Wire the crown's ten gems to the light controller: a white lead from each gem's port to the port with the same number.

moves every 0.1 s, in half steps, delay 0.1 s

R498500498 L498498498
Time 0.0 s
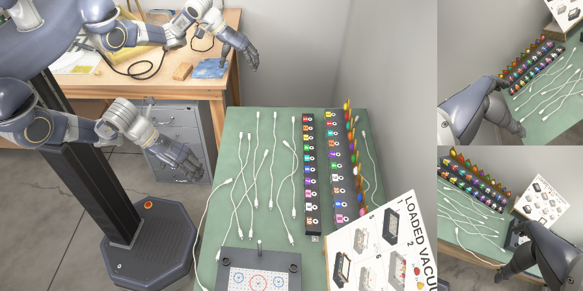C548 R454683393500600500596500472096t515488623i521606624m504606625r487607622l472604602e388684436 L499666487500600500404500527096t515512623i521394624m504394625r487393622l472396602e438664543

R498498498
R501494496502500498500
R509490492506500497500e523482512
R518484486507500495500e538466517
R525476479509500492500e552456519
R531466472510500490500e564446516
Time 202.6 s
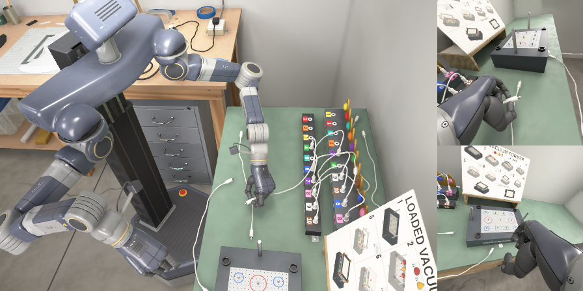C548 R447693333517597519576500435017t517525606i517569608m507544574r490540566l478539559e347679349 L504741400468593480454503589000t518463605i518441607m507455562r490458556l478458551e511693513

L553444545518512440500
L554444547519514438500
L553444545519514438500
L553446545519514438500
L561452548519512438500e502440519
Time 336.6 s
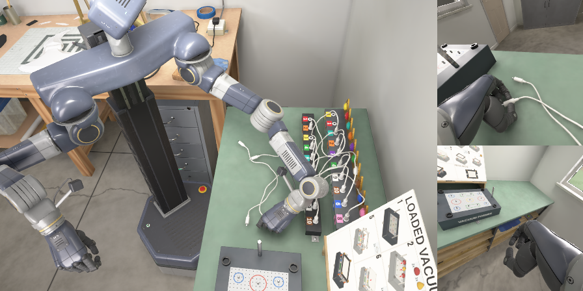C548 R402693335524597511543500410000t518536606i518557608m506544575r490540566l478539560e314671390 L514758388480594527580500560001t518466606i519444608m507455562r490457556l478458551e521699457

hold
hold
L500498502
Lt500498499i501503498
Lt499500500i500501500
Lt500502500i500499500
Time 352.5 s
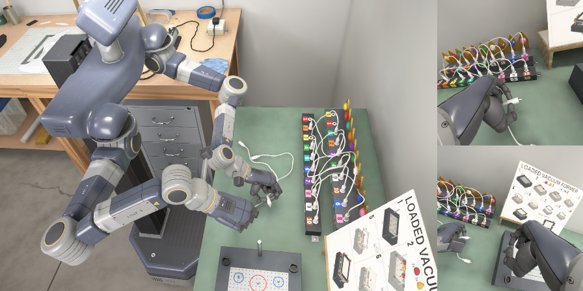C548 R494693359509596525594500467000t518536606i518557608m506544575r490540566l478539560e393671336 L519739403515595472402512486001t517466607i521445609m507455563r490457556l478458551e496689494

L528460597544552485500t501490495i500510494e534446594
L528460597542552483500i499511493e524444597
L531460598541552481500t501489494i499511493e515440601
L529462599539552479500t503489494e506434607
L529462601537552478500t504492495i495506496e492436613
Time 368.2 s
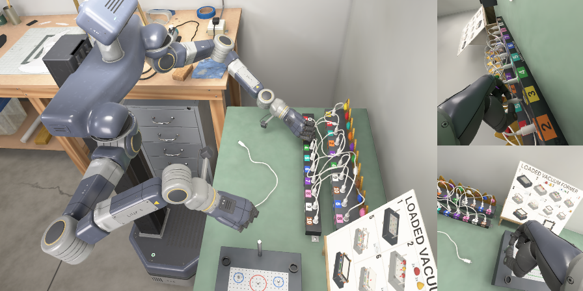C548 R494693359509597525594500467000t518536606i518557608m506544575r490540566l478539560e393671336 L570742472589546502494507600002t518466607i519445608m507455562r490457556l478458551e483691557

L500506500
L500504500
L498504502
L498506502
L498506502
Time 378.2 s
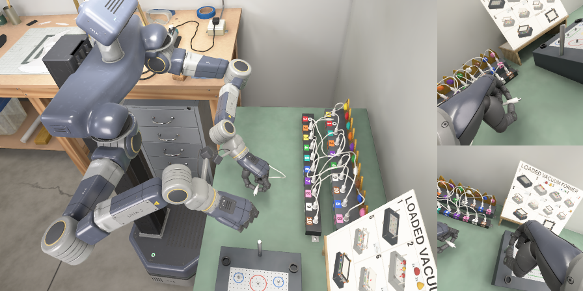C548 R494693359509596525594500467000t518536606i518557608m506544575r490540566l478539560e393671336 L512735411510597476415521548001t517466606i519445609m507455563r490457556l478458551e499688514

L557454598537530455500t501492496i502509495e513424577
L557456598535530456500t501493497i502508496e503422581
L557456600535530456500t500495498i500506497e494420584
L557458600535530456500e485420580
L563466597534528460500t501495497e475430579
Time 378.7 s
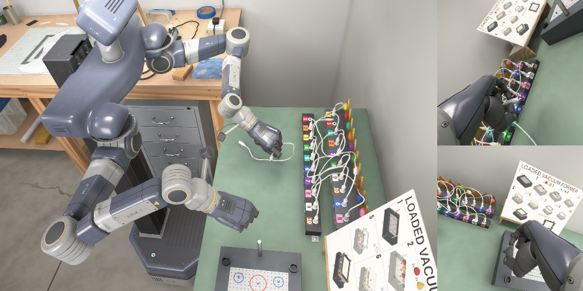C548 R494693359509596525594500467000t518536606i518557608m506544575r490540566l478539560e393671336 L529722438547588500444530577001t517466607i519445609m507455563r490457556l478458551e499666536

L573476595530526463500e467444572
L582492592529524465500e466460566
L587502587525522467500e468480554
L593508584523520470500t500494497i501506496
L595512583525520469500t500493496i501507495
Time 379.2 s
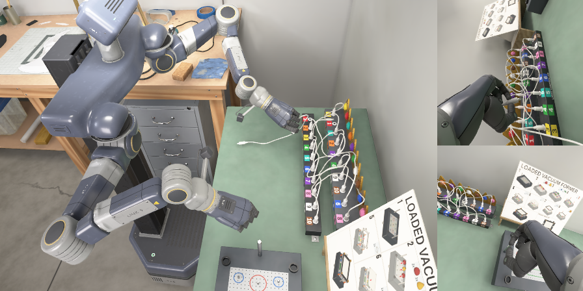C548 R494693359509596525594500467000t518536606i518557608m506544575r490540566l478539560e393671336 L554720463574567507472521594001t518466606i519445609m507455563r490457556l478458551e491657553

L595512582525520469500t501492496i502509495
L594512580521520470500t501491495i502510494
L597518569520518472500t501489495i502511494
L596526555516516477500t501488494i503512493
L586532528510510486500
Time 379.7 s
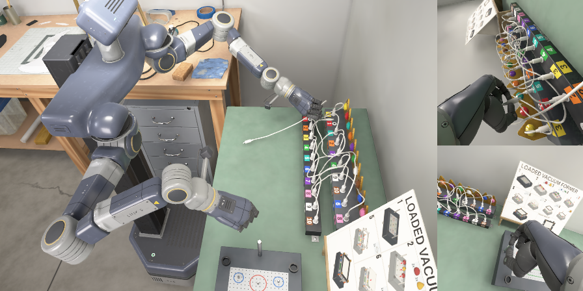C548 R494693359509597525594500467000t518536606i518557608m506544575r490540566l478539560e393671336 L581724482590544504493505600001t518466606i519445608m507455563r490457556l478458551e486673560

L570538507
L546538494
L526536496500500500500
L510524498t501489495i503511494
L502512500t500493497i501508496
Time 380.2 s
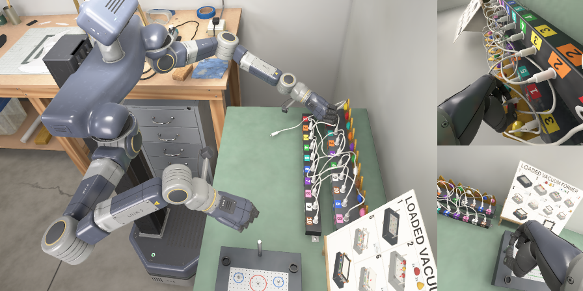C548 R494693359509597525594500467000t518536606i518557608m506544575r490540566l478539560e392671336 L593734482590543503495503600001t518466606i519445608m507455563r490457556l478458551e488687552

L498504500t500494497i501507496
L498502500
L498500500
hold
hold
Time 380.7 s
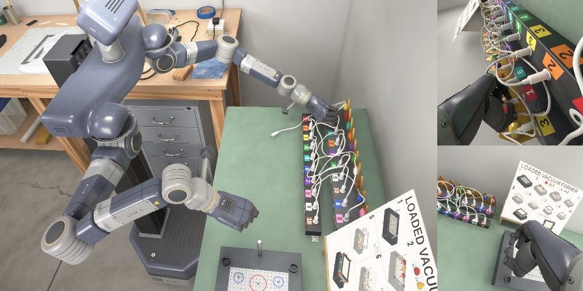C548 R494693359509597525594500467000t518536606i518557608m506544575r490540566l478539560e393671336 L593735482590543504494504600001t518466607i519445609m507455563r490457556l478458551e488688552

hold
hold
L498502502
L500504502
L500506502
L498506500
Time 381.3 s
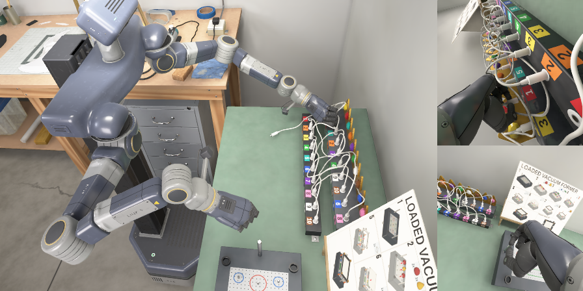C548 R494693359509597525594500467000t518536606i518557608m506544575r490540566l478539560e393671336 L593735482590543504494504600001t518466607i519445609m507455563r490457556l478458551e487690551

L498504500
L498502500
L498504502
L498504502
hold
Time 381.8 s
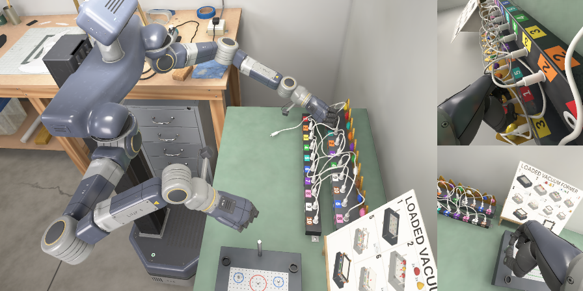C548 R494693359509597525594500467000t518536606i518557608m506544575r490540566l478539560e393671336 L593737482590543503494504600001t517466606i518445609m507455563r490457556l478458551e487691551

Lt501492497i502508496
Lt501491496i502509495
Lt501490495i502510494
Lt502489494i502511493
Lt502488494i502512493
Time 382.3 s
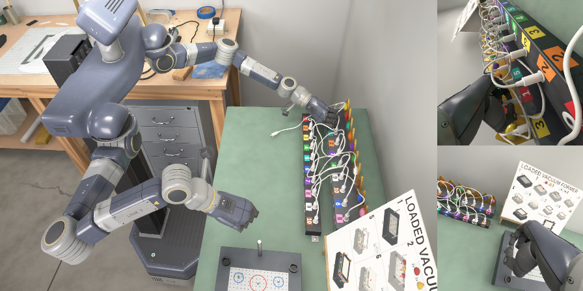C548 R494693359509597525594500467000t518536606i518557608m506544575r490540566l478539560e393671336 L593737482590543503494504600001t517466606i519445609m507455563r490457556l478458551e487691551

L498502500t502487493i503513492
L500506500t503481489i504518487
L502512502t503480488i504519486
L500516502
L498520502
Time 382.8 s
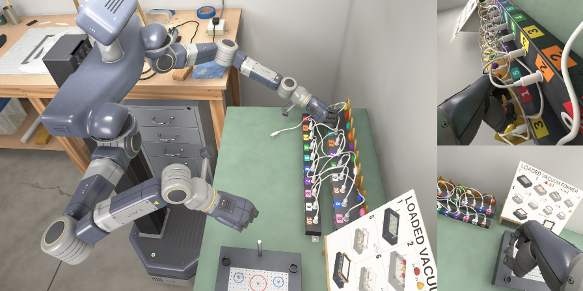C548 R494693359509597525594500467000t518536606i518557608m506544575r490540566l478539560e393671336 L594738482591542504494504600000t517465606i519445608m507455563r490457556l478458551e487693550

L498522502
L499520504
L499520504
hold
L500510502
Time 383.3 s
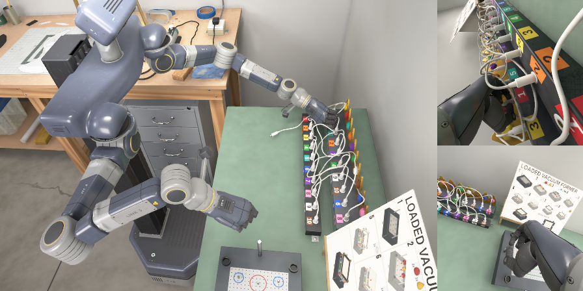C548 R494693359509596525594500467000t518536606i518557608m506544575r490540566l478539560e393671336 L594739483591542503494504600000t515465606i519445608m507455563r490457556l478458551e486695549

L500502500
hold
L498502500
hold
hold
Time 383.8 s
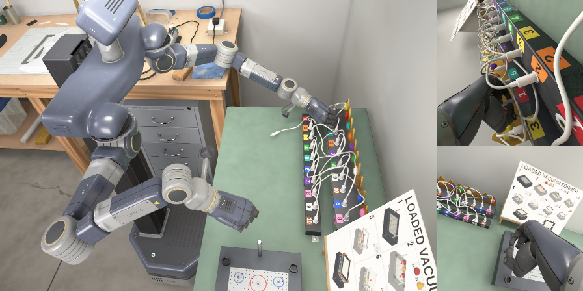C548 R494693359509597525594500467000t518536606i518557608m506544575r490540566l478539560e393671336 L594739483590543504494504600000t516465606i519445608m507455563r490457556l478458551e487693550

L498500500t504483490i504516489m500500501l500500501
L500498500t502492496i501505495m500501505r500502504l501501503
Lt501504498i499491499m500501506r500503508l501502507
L498498500t500509501i498486500m500502506r500502505l500502505
L496496499t500510501i498486500m500502505r500500503
L494492499t500510502i498488501m499500506r500500502l500500502
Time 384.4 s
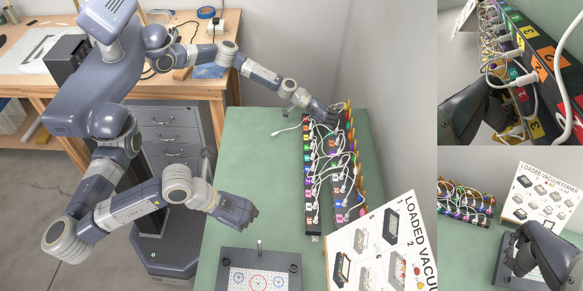C548 R494693359509597525594500467000t518536606i518557608m506544575r490540566l478539560e393671336 L594739483590543503495503600011t517472606i518435607m507458570r490460563l478461557e487693550

L485488496i499490500
L473484496t500504500r500500502
L459478497t500501500r500500502l500500501
L449470500t500498500i500501501
L445466501t500497500i500505501
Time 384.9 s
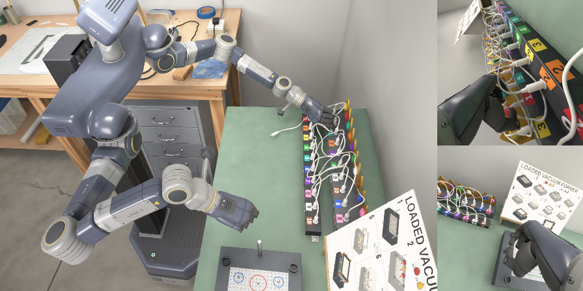C548 R494693359509597525594500466000t518536606i518557608m506544575r490540566l478539560e392671336 L586734482591542503495504600022t517478607i517426607m506457575r490460566l478461559e485686557

L445464501498500500500l501500501
L438466506491508508500
L427468514480518515500
L410466521471524523500
L398464523465524530500
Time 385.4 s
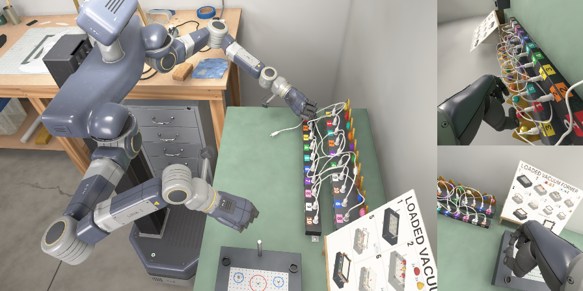C548 R494693359509596525594500467000t518536606i518557608m506544575r490540566l478539560e393671336 L566725484585551488504516599017t517476607i517430608m506457575r490460566l479461560e475679570

L406476522461522543500e439488547
L424496517460520553500
L451518512466516562500
L475532508475512567500
L487538504484506572500
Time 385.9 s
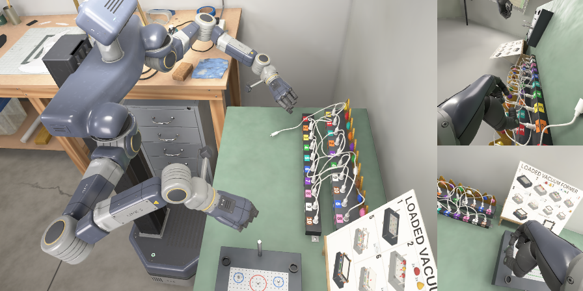C548 R494693359509597525594500467000t518536606i518557608m506544575r490540566l478539560e393671336 L548727486548576456501549587017t517476607i517430608m506457575r490460566l479461560e469674575

L488538504494498574500
L488538502506490572500
L488540500516482570500
L488540498522476569500
L488542498526470569500e552448435
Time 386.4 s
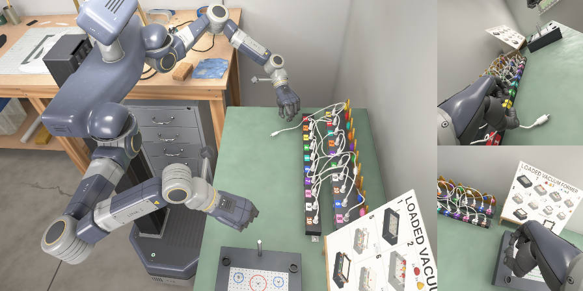C548 R494693359509597525594500467000t518536606i518557608m506544575r490540566l478539560e393671336 L543739487494593464461531587017t517476607i517430608m506457575r490460566l479461560e483659563

L484546501521470563500e538488451
L476552504513472555500e522520474
L466554506506482537500e506538497
L464548504501492518500e497542509
L474530502e495528509
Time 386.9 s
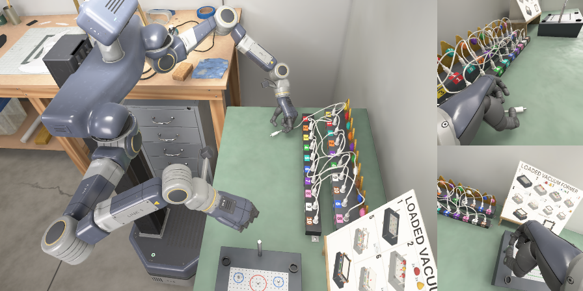C548 R494693359509597525594500467000t518536606i518557608m506544575r490540566l478539560e393671336 L535753488461587469438500578017t517476607i517430608m506457575r490460566l479461560e488662557

L488510502e497510505
L498500500500500500500e502502498
L498500500e503500495
hold
hold
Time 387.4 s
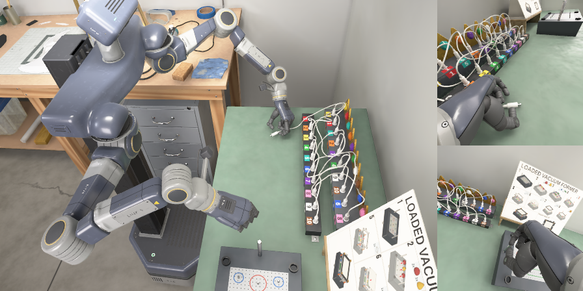C548 R494693359509597525594500467000t518536606i518557608m506544575r490540566l478539560e393671336 L533754488461587469438500578017t517476607i517430608m506457575r490460566l479461560e488663558

hold
hold
hold
L498500500
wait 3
Re504500499 L498512500t500498500i501505500e498520502
L498524502e498534502
L498524502i501505500e496530503
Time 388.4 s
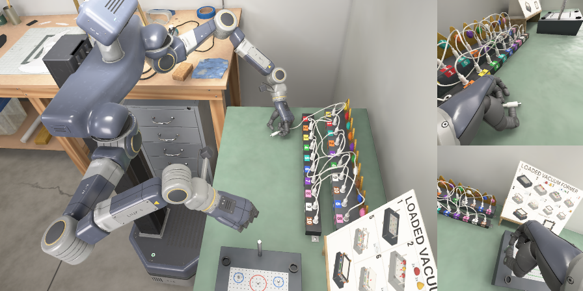C548 R494693359509597525594500467000t518536606i518557608m506544575r490540566l478539560e393671336 L533757488461587469438500578014t517474607i518434608m506457575r490460566l479461560e488667558

L498514502t500497500i500505500e502518498
L498506500i500505500
Lt500497500i500505500
Lt501497500i501506500
Lt501496500i501506500
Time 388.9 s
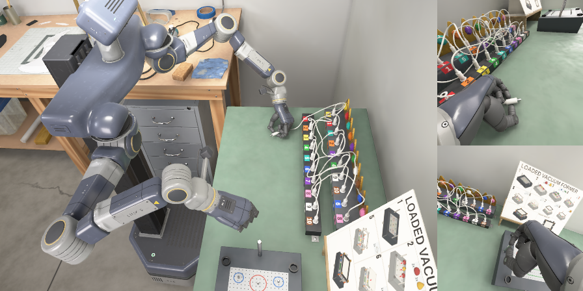C548 R494693359509597525594500467000t518536606i518557608m506544575r490540566l478539560e393671336 L533759488461587469438500578006t517470607i518440608m506457574r490460566l479461560e487669558

Lt500496500i501506500
Lt499496500i500505500
Lt499498499i500503498m500499500
Lt500493496i501508495m500500498r500500498l500500498
L496494503t501488494i502512493m500500497r500500497
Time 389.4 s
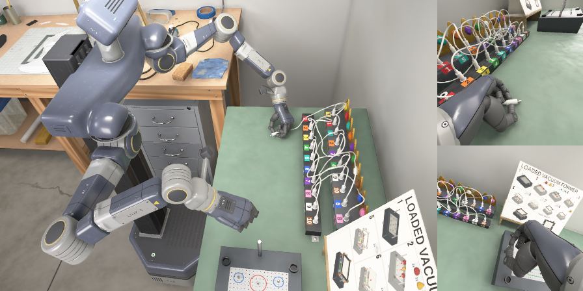C548 R494693359509597525594500467000t518536606i518557608m506544575r490540566l478539560e393671336 L533759488461587469438500578002t518467607i519444608m506457574r490460566l479461559e488669558

L498484502m500500497l500500497
L498470500t501493496i500508496m500500497r500500497
L498460500t501494497i495505498m500500497r500500497l501500498
L498454500m500500497r500500497l501499498
L500454502m500500497r500500497l501499498
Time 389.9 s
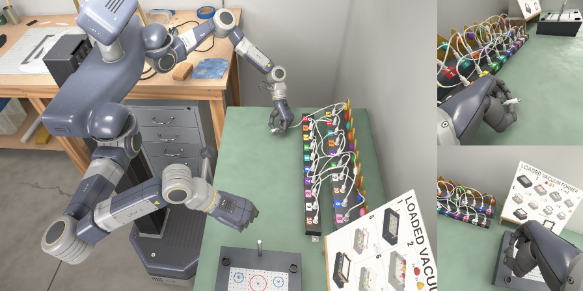C548 R494693359509597525594500467000t518536606i518557608m506544575r490540566l478539560e393671336 L533751488461587469438500578001t517467607i519445609m506457569r490460561l479460556e487662560

L498462500m500500497l500500498
L498472500m500500497r500499497l500500498
L498482500
Lm500499498l500499498
Lm500499498r499499498
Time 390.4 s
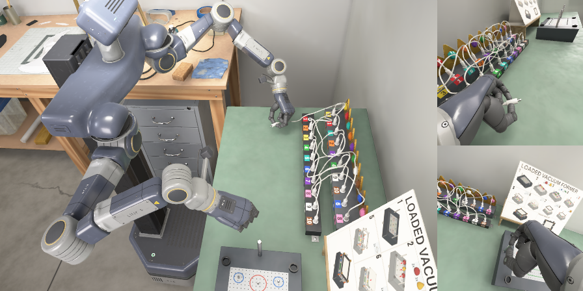C548 R494693359509597525594500467000t518536606i518557608m506544575r490540566l478539560e393671336 L533744488461587469438500578001t517467607i519445609m506456565r491459558l479460553e486658560

hold
hold
Lm500499499r500498499l500499499e505494493
Le510482484
Le514472475
Le516474473
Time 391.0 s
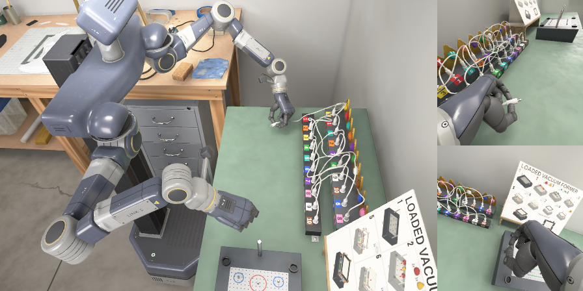C548 R494693359509597525594500467000t518536606i518557608m506544575r490540566l478539560e393671336 L533745488461587469438500578002t517467607i519445609m506455563r490457556l478458551e487654557

Le517472469
Le515474469
hold
hold
hold
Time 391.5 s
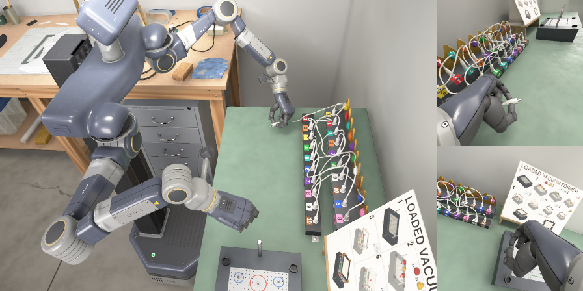C548 R494693359509597525594500467000t518536606i518557608m506544575r490540566l478539560e393671336 L533745488461587469438500578002t517467607i519445609m506455563r490457556l478458551e490649552

L501488508483512483500e480536540
L507474515465524461500e456578578
L510466525462528443500t501493496i502508495e443588583
L511462527462526433500t501492496i502509495
L508462523467518426500t501491495i502510494
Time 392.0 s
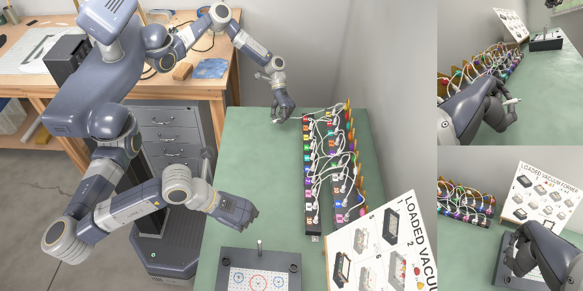C548 R494693359509597525594500467000t518536606i518557608m506544575r490540566l478539560e393671336 L536739491482587454458535583002t518467607i519445609m506455563r490457556l478458551e478665568

L508464521473506421500t501490494
L507466519481490420500t501488494i502511493
L509468519491476420500t501487493i503512492
L517474515505468422500
L528484512520464428500
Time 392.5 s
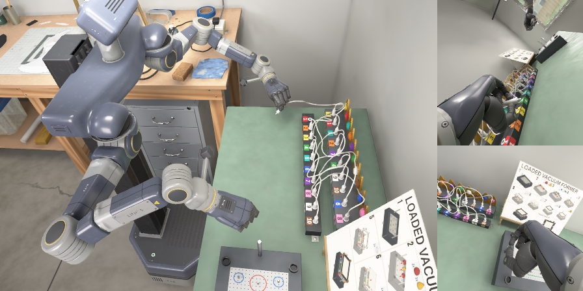C548 R494693359509597525594500467000t518536606i518557608m506544575r490540566l478539560e393671336 L542729496545569443493566575001t518466607i519446608m506455562r490457556l478458551e454687580

L544496509536464435500
L556510507549466443500t501489494i503511494
L572522504559476454500t500490494i502510494
L582532503563484465500t501489494i503511494
L581538499554490485500t501487493i503512493
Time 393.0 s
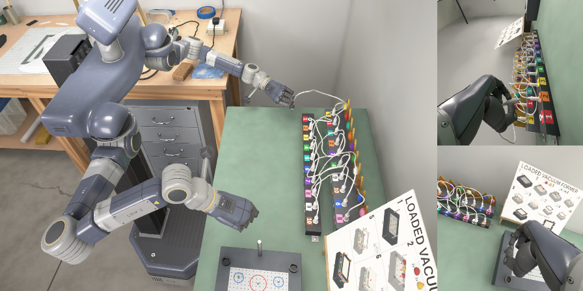C548 R494693359509597525594500466000t518536606i518557608m506544575r490540566l478539560e393671336 L559730499588546486499531595001t518466607i519446608m506455562r490457556l478458551e455698575

L569540490539492502500
L549536492521494505500
L528534495
L510526500t500489494i502511494
L502514500t500493496i501507496
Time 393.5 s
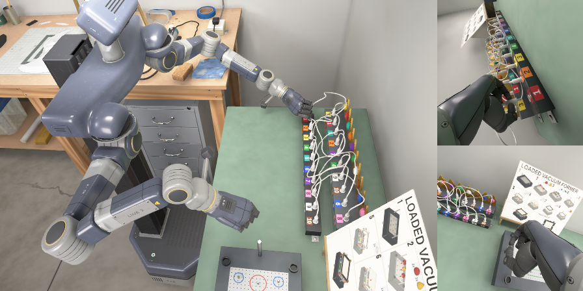C548 R494693359509597525594500467000t518536606i518557608m506544575r490540566l478539560e393671336 L573741498589546502494507600001t518466607i519446608m506455562r490457556l478458551e469694569

L498506500t500494497i501506497
L498502500
hold
L498500500
hold
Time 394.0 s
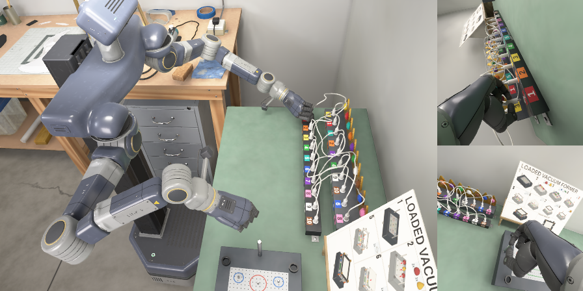C548 R494693359509597525594500467000t518536606i518557608m506544575r490540566l478539560e393671336 L573742498589546502494507600001t518466607i519445609m506455562r490457556l478458551e469695568

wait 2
L500504502
L501508504
L500506502
L498504502
L498504500
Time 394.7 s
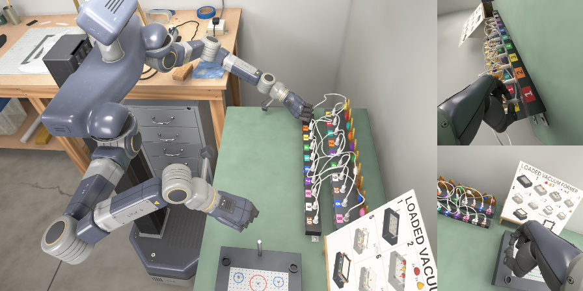C548 R494693359509597525594500467000t518536606i518557608m506544575r490540566l478539560e393671336 L574744499589546502494507600001t518466607i519445609m506455562r490457556l478458551e469696567

L498504502
L498506502
hold
Li502508496
L498502500t501492496i502509495
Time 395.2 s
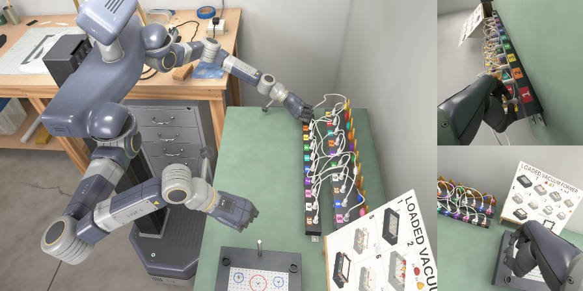C548 R494693359509597525594500467000t518536606i518557608m506544575r490540566l478539560e393671336 L574745499589546502494507600001t517466607i519445609m506455562r490457556l478458551e468697567

Lt501491495i502510494
Lt501490494i501511493
Lt501489494i500512493
Lt502488493i499513492
hold
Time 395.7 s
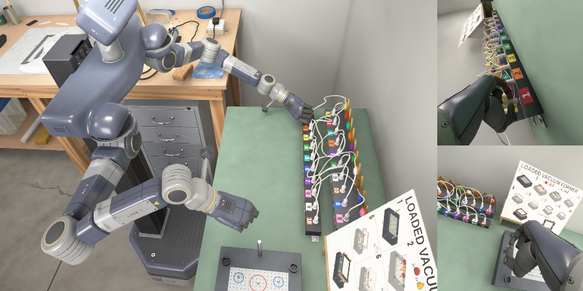C548 R494693359509597525594500467000t518536606i518557608m506544575r490540566l478539560e393671336 L574745499589546502494507600001t517466607i520445608m506455562r490457556l478458551e468698567

hold
Li502512493
hold
L498502500t503482489i504517488
L496504503t503481488i503518487
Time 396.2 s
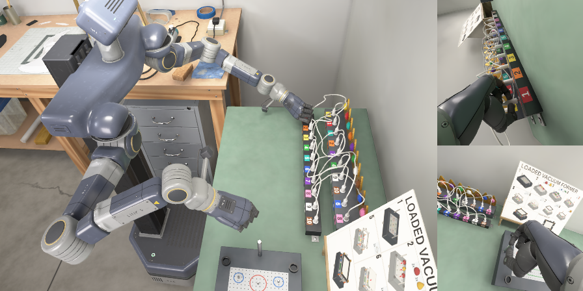C548 R494693359509597525594500467000t518536606i518557608m506544575r490540566l478539560e393671336 L574745499589546502494507600001t518466607i520445608m506455562r490457556l478458551e468698567

L495506505t503480488i503519487
L494508503
L494512503t503480488
L496518503
L497520505
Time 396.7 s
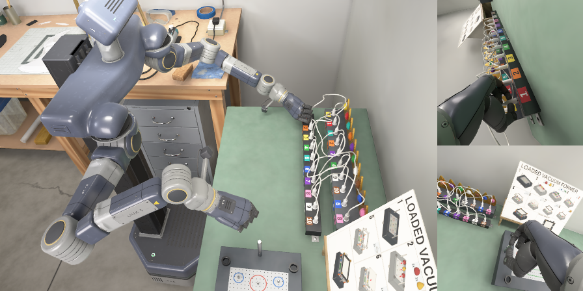C548 R494693359509597525594500467000t518536606i518557608m506544575r490540566l478539560e393671336 L573746499589546502494507600001t517466607i519445609m506455562r490457556l478458551e467699567

L497520505
L497522505
hold
L499516504
L498506502
